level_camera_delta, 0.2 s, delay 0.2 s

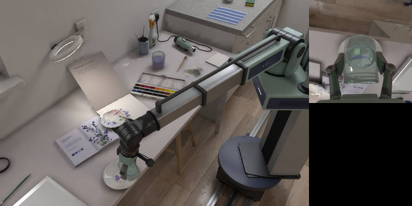R -113 971 665, -9 99 4, -42 0 -91, 68. Base. Camera 1056, 0 67 74, 100 1 0

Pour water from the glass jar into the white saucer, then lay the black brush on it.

R499500501498500495485 B500500500
